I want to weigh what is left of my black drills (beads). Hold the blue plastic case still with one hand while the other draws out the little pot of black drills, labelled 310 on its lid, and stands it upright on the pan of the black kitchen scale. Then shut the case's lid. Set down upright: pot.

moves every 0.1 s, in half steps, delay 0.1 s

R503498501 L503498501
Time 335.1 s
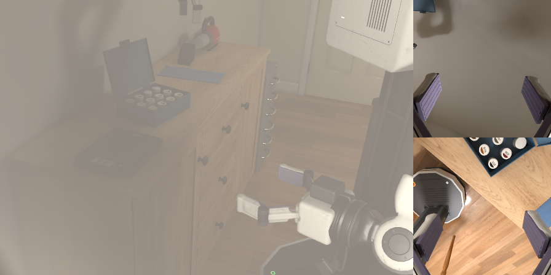C528 R490584606500600500458500591096e539504663 L525596393425507565435504424096e597529394

R503504503 L503504501
R503518503e496514495 L503518501e494524502
R503536501e496530495 L503534501e494542502
R503544501e497536493 L503546501e496550502
R503542501e498536494 L502542499e496548502
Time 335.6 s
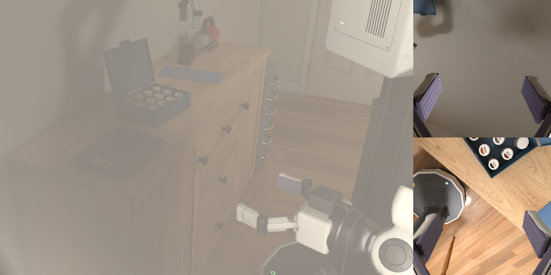C528 R490591606500600500458500591096e539510663 L525603393425507565435504424096e596536394

R504534500e500534494 L502534499e498542501
R505518502 L503516501
hold
R503498503
hold
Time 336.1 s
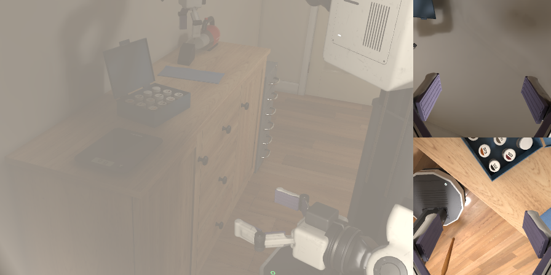C528 R491595606500600500458500591096e540515663 L525607393425507565435504424096e597541394

hold
R495512509499510503491 L498506516498502505500
R488528518500520506472 L495512535494504511500
R479548528501532508500 L490518558490506517500
R472562538501542513473 L487522573487508521495
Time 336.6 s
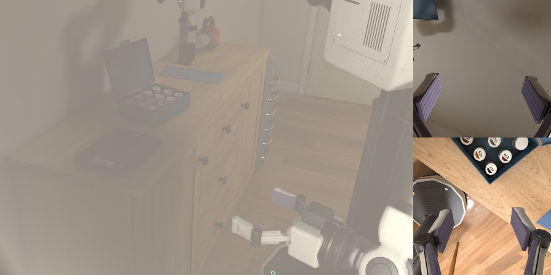C528 R488601609497600501471498596068e539523666 L524610400426504567433496426096e593542396

R468572542500550515500 L485528584486510523500
R466578544501554517468 L484530591486510528493
R466578544502556516500 L483532594484510528500
R466576544502554516477 L485534593484510528500
R469568541502550516500 L485534593484512528500
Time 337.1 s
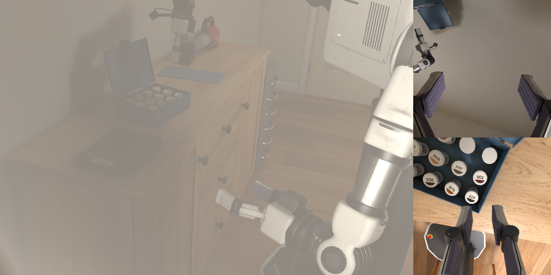C528 R479620619486599505513497599022e539539670 L519617421431498572431472433089e582546403

R473560535502544514500 L484534591484512528496
R477550529501538513500 L485532593484512528500
R482540525500530511500 L485532593484510528500
R486528519501524508500 L485534593484510528500
R492520512500516504500 L485532593484510528496
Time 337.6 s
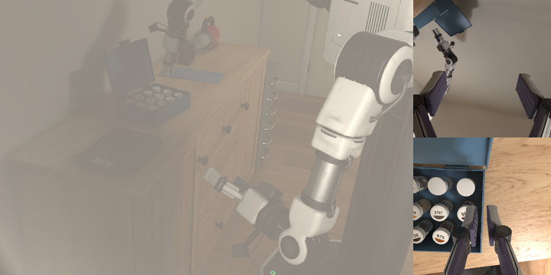C528 R472635627479597512547499588012e530532662 L514626446440492580436445446085e568555416

R498508505499508503500 L486532590484510528500
L484532587485510526500
L486528582486510523500
L489524572487508521500
L492522560488506518500
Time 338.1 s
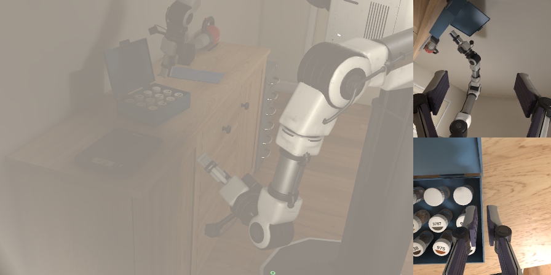C528 R470637629478597513552500586012e527531660 L509635471451490587449423462081e557566435

L494518548491504515497
L496514536494504511500
L497508525495504509500
L499502513
L502500504
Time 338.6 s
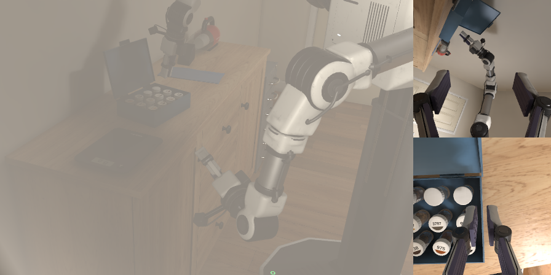C528 R470637629478597513551500586012e527531660 L508639480455491589455416468078e555569441

hold
hold
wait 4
R505496502 L506496498
R507494501
hold
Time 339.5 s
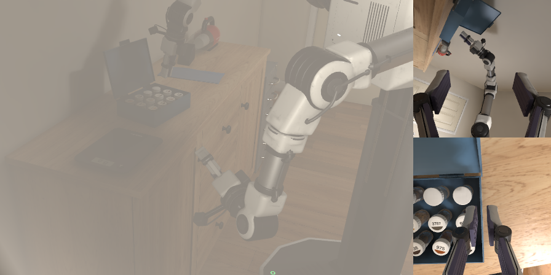C528 R471637629478597513552500586012e527531660 L508639480455491589455416468078e555569441

hold
hold
R504510498
R505522496
R507530495
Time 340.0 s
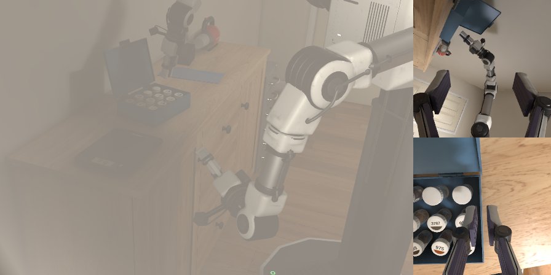C528 R471638629478597513552500586012e527531660 L508639480455491589455416468078e555569441

R507532495
R506532498
R504526498
R502520499
R504516498
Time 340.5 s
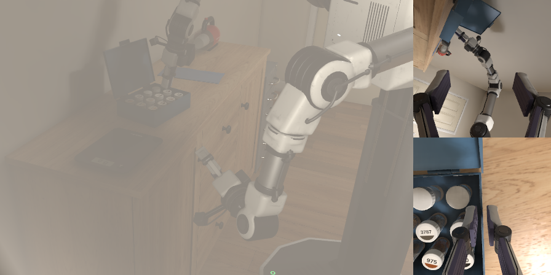C528 R471647628478597513552500586012e518530650 L508639480455491589455416468078e555569441

R504508500
hold
hold
R504496498501500502488
hold
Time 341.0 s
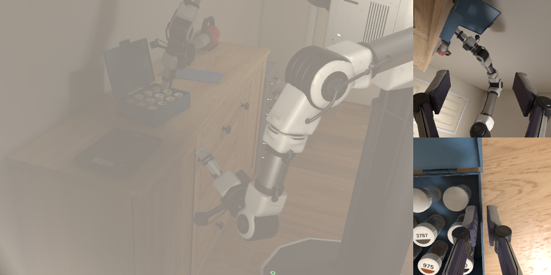C528 R471649628478597513551500586006e517530649 L508639480455491589455416468078e555569441

hold
hold
R503498501500500500500
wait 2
R511498489 L500504515498502505500
R520498476 L496512536494504511500
R532498463500498500500 L491518558490508517500
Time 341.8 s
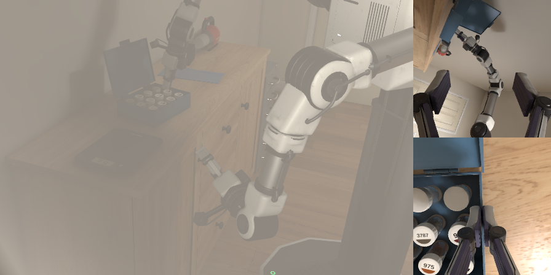C528 R472649627478597513552500586002e517530649 L508639481455491589456416469078e554569442

R541498453500494500500 L489524572488510522500
R550498443 L487528583485510526500
R556498436499494498500 L487532590484510528500
R557498433499494498500 L486532590484512528500
R556498431499494498500 L486532592484512528500
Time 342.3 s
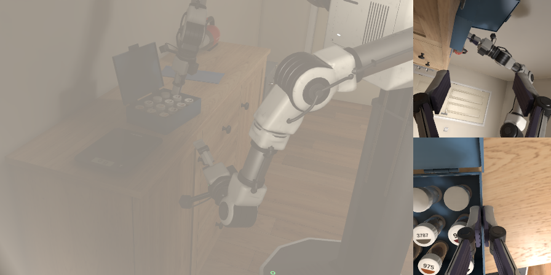C528 R482649614477596513550500587002e512527641 L504646501465493594473405483078e552577455

R552498437499494498500 L487528583485510526500
R546498444499494498500 L488526576486508523500
R540496455 L491520562488506518500
R534498462499496498500 L494516552491504515500
R527498471 L494512537492504512500
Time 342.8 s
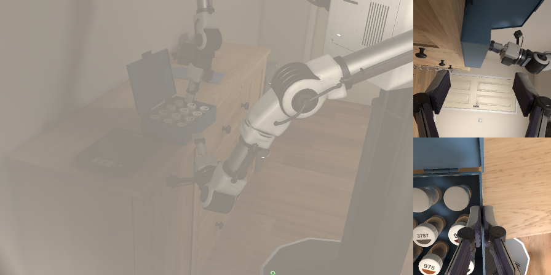C528 R494649599477596512546500589002e503522620 L500654522476498597493400496078e552586468

R519498479 L496508528495502509500
R512498488 L501504513498500505500
L503500503499500503500
hold
hold
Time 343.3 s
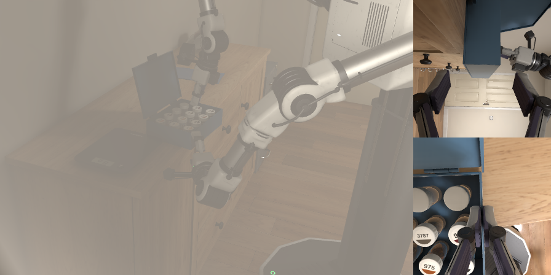C528 R498649595477596512545500589002e501522612 L499656528478500598500400500078e554590472

R504498498500498500500
hold
L499498507500500500497
L492498523
L490498534
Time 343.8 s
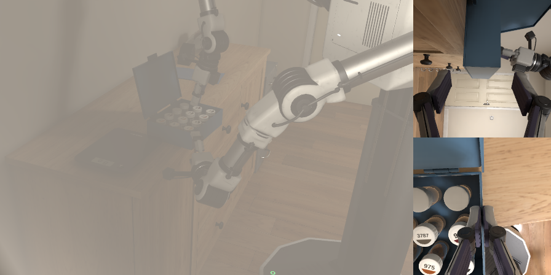C528 R498649594476596512545500589002e501522612 L498656529478500598500400500075e554590472

L489496535
L491496530500498500495
L496498526
L499498518500500500500
hold
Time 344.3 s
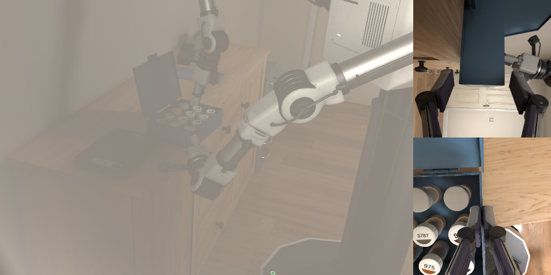C528 R498649595476596512545500589002e501522612 L495656538478500598500400500070e555594478

hold
hold
L504496498500500500481
hold
hold
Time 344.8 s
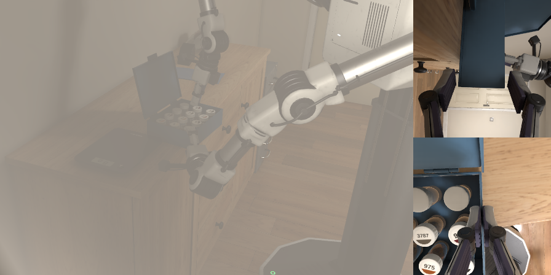C528 R498649595476596512545500589002e501522612 L495656538478500598500400500055e555594478

L504496500
hold
L504496500501500502494
hold
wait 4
L505494502
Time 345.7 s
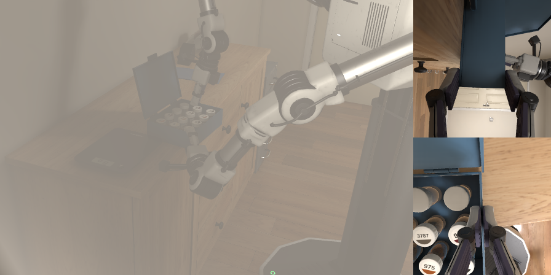C528 R498649595476596512545500589002e501522612 L495656538478500598500400500055e556594478

hold
hold
hold
R502498499500500500510
hold
R501488497
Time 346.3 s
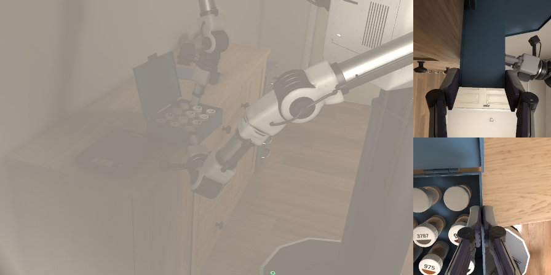C528 R498649595477596512545500589007e501522612 L495656538478500598500400500055e555593479

R504472498
R507460495499494498500
R511458491499486498500
R515466485501476497500
R518480480500470496500
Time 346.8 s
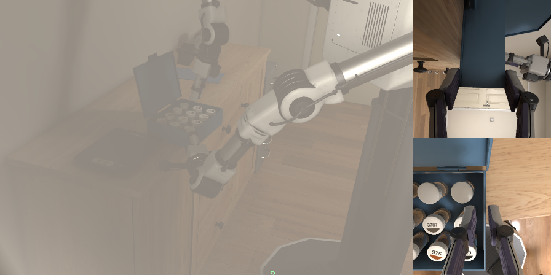C528 R498642594477597510540500592016e504516617 L495656538478500598500400500055e555593479

R519490477500466496506
R520496476500466496500
R522500476500466496509
R522500476498464494500
R520502476498464494505
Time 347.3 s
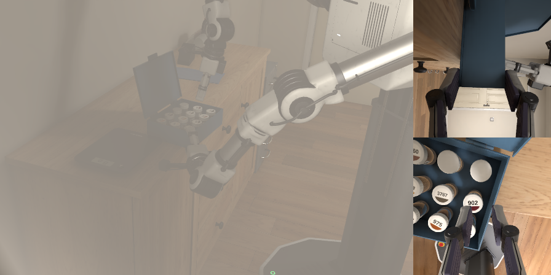C528 R503639588479598504512498599028e505514614 L495656538478500598500400500055e555593479

R520504476498466496500
R519504479500468496500
R518504480500472496500
R516506482498476496500
R514504488499480498500
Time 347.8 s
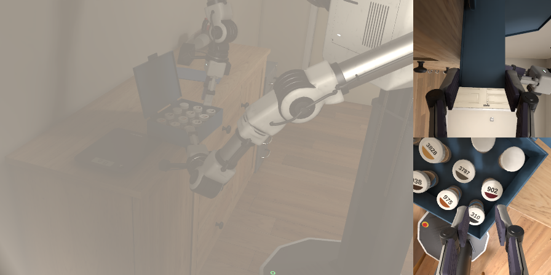C528 R507641582483599497480499598033e503514606 L495656538478500598500400500055e555593479

R511502491499484498500
R510502492499488498500
hold
R504500498500498500500
R504498498
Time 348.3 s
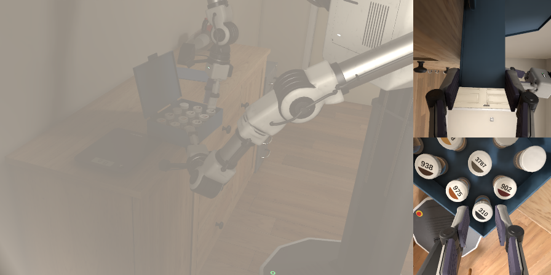C528 R509642580485599495469500595033e502514605 L495656538478500598500400500055e555593479

hold
hold
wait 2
R501500497
hold
hold
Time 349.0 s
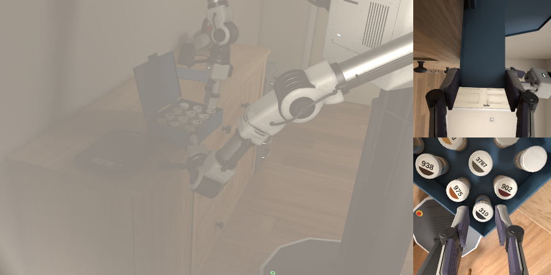C528 R509642580485599495469500595033e502514604 L495656538478500598500400500055e555593479

hold
R504500500
R504504500
R504508500
R503510501
R503510501
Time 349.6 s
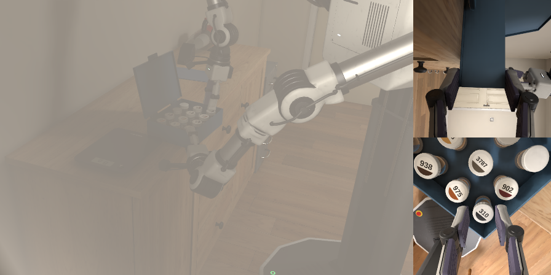C528 R509643580485599495469500595033e502516603 L495656538478500598500400500055e555593479

R504510498
R504510498
R502508499
R502508499
R504510498
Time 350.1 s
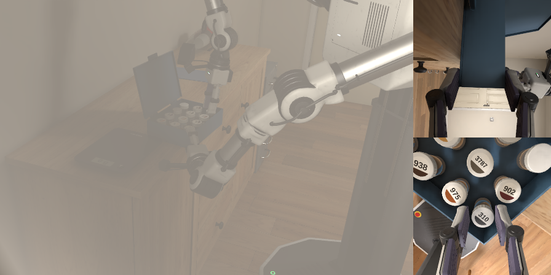C528 R509647580485599495469500595033e500519601 L495656538478500598500400500055e555593479

R504510498
hold
R503502501
hold
R504498498
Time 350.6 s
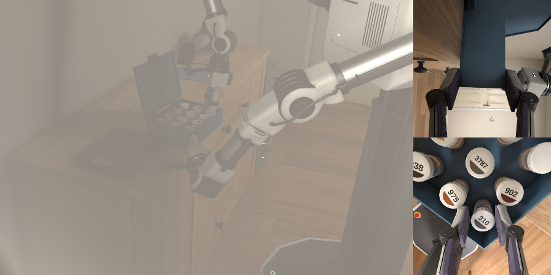C528 R509649580485599495469500595033e499521600 L495656538478500598500400500055e555593479

hold
R504498498500500500492
hold
hold
hold
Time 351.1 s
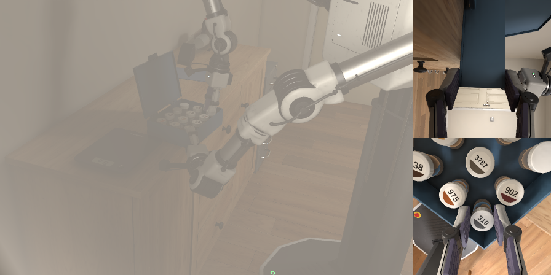C528 R509649580485599495469500595029e499521600 L495656538478500598500400500055e555593479

hold
R502490499
R502478499
R504466498
R504456498
R504448498
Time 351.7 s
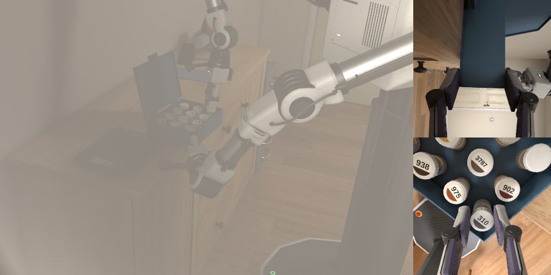C528 R509644580485599495469500595029e501517603 L495656538478500598500400500055e555593479

R504446498
R502452499
R502460499
R502474499
R502488499
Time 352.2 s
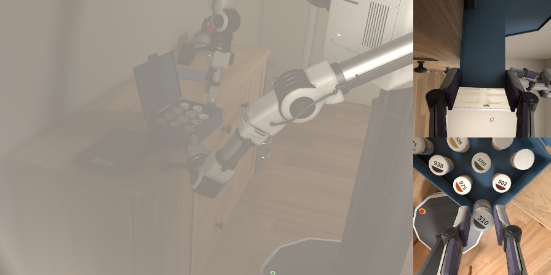C528 R509631580485599495469500595029e508505612 L495656538478500598500400500055e555593479

hold
R504498498
hold
R495494493
R482490482504500500500
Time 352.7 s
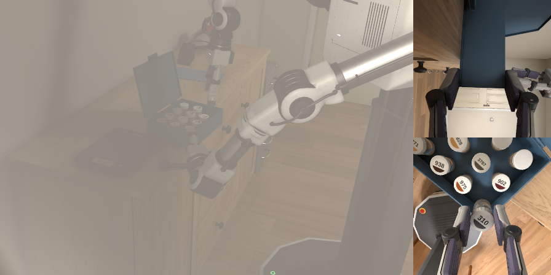C528 R509631580485599495469500595029e509504611 L495656538478500598500400500055e555593479

R465484467508500499500
R450480452510498498500
R440480445508498499500
R443486446504498498500
R445490451504498498500
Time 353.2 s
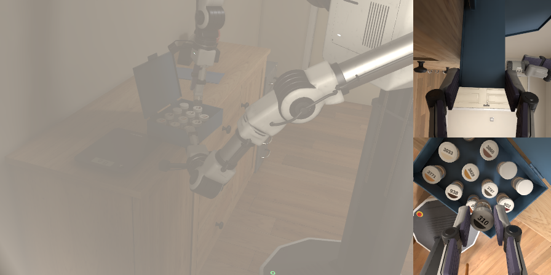C528 R497627569487599503468493595029e511497587 L495656538478500598500400500055e555593479

R443494452
R444496449501498502500
R441498447501498502500
R434502441500498500500
R427508435497498499500
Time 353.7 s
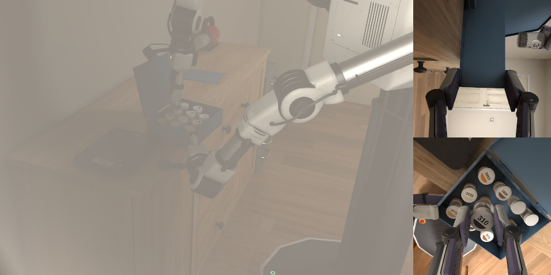C528 R481627556487599505466491594029e513498569 L495656538478500598500400500055e555593479

R424512432494496500500
R420516433493496503500
R420518438491496504500
R422520442490496502500
R429522449490496502500
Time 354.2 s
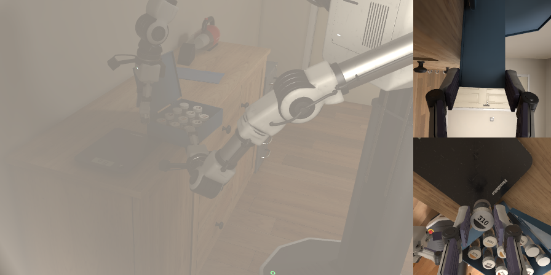C528 R457632537487599499463496593029e508514557 L495656538478500598500400500055e555593479

R440526460491496504500
R461536475
R483542490497500503500
R497538497
R501528502498500501500
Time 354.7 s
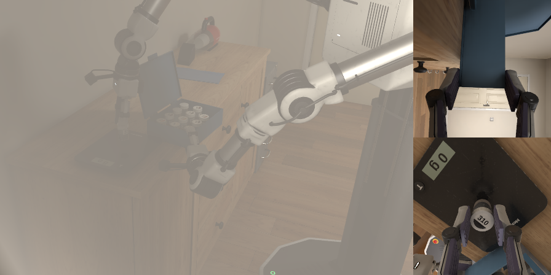C528 R447641531486599494461500592029e504528555 L495656538478500598500400500055e555593479

R503522503
R503516503
R504508500
hold
hold
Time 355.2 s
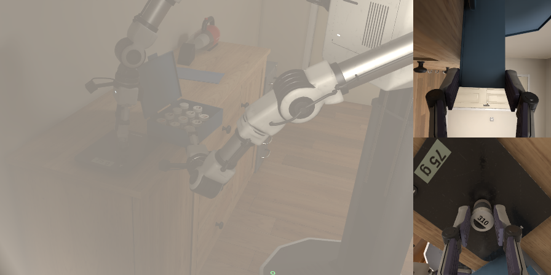C528 R447645531486599494461500592029e503531555 L495656538478500598500400500055e555593479

hold
R503498501500500500516
hold
hold
hold
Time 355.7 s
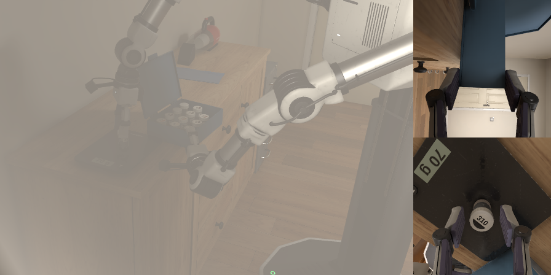C528 R447645531486599494461500592046e503531555 L495656538478500598500400500055e555593479

R504492500
R506478500
R512460502498502501506
R521442504494506500500
R534434510487508499507 L506496498500500500514
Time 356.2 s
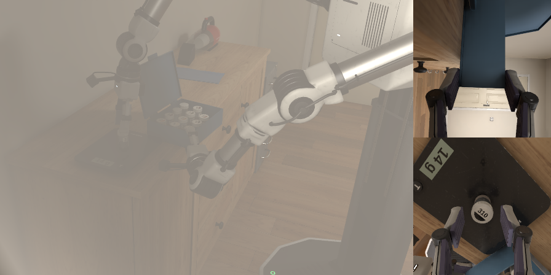C528 R448640532485599493462501593051e504527556 L495656538479500598500400500055e555593479

R548432517478514500500
R556436525476520504503 L507496495501500502517
R555436533477526507500 L509496481
R550438542482530508500 L514494460500500500505
R545440551489532509500 L521488435
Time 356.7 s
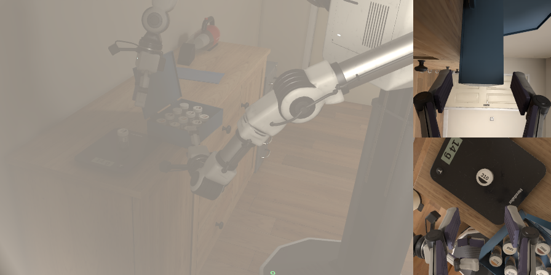C528 R461621539477595477480518596057e511501570 L497656534478500598500400500078e554591476

R539444553494532511505 L529484423500500500505
R528458542498526510500 L528480432
R520474533502518506500 L525480451
R515482531506516504500 L522480458
R516482532508516503503 L522480458500502500503
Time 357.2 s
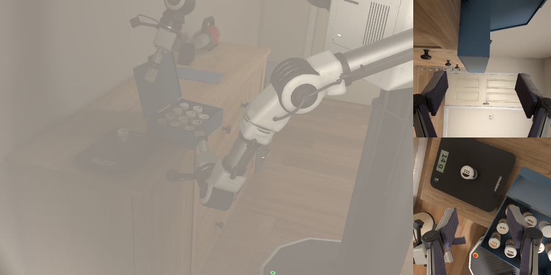C528 R467610551465592481500520598062e516490582 L502652519478500598500400500083e551581466

R516476543510520504500 L526476448
R516468560514528507500 L532470437500500500503
R513466573516532506500 L533468434
R509470574516532502500 L529474445
R502476568516532498500 L522480458
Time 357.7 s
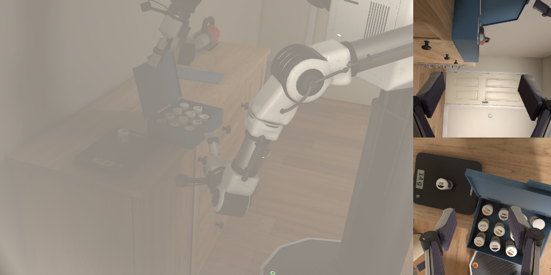C528 R470603567459591500522510597065e522484592 L509645503477501597500400501089e550571456

R499482559514528496500 L516484470
R497486551511524495500 L511490480
R500488541508522494500 L507496491
R500490530504518494500
R500492522503512497500
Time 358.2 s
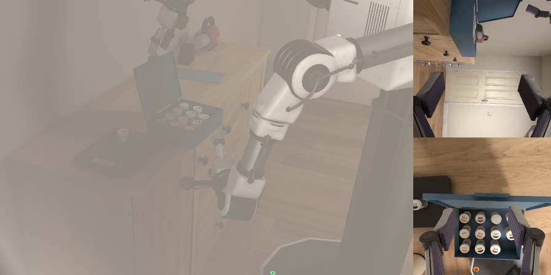C528 R469600579465592514541501591065e523484599 L511643499478501597500400501089e550569453

R501496513504508498500
R502498506502504499500
hold
hold
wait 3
L502500499
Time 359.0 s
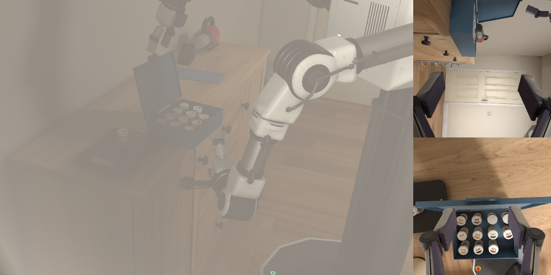C528 R469599581467593517545500589065e522484602 L511643499478500598500400500089e551569453

hold
hold
R498510501 L502498499
R494520502500500500497
R493524505
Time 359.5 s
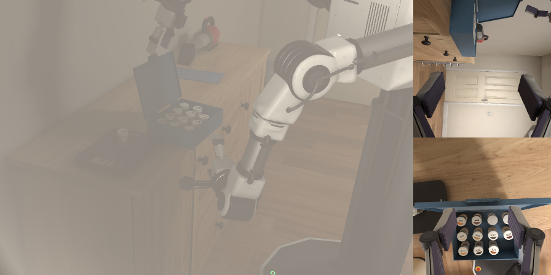C528 R468601581467593517545500589064e521486601 L511643499478501598500400500089e551569453

R493522505501500502496
R495520504
R499516503
L504498498
R502500499
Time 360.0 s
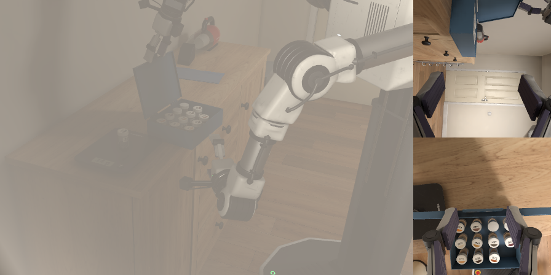C528 R466607582466593517545500589060e517490601 L511644499478501598500400500089e551569453

hold
R502498499500500500486
hold
R504498500
hold
hold
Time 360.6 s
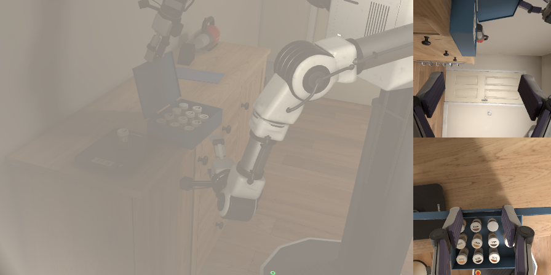C528 R466606582466593517545500589049e517489601 L511644499478500598500400500089e551570453

hold
R509498496
R518496492
R531494487499500498500
R542492480
R556494474
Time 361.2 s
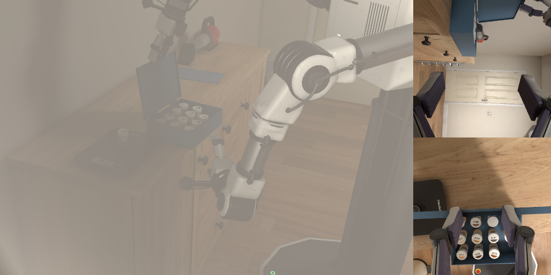C528 R470605580467593517545500589050e519488599 L511644499478500598500400500089e551570453

R569496467498500496500
R578504463
R582512462
R582522462498498496500
R580530463
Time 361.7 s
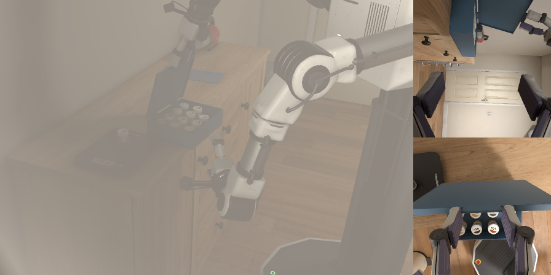C528 R489607570468593516545501589050e526482578 L511643499478500598500400500089e551570453

R577542466500500494500
R573552467
R566562472
R559568475498500496500
R552574479498500494500
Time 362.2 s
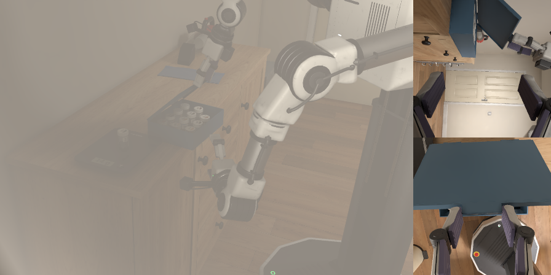C528 R506621562469594515545500589050e529492548 L511644499478500598500400500089e551570453

R544578482498500494500
R533574486
R524564490498500496500
R516552496
R510544498
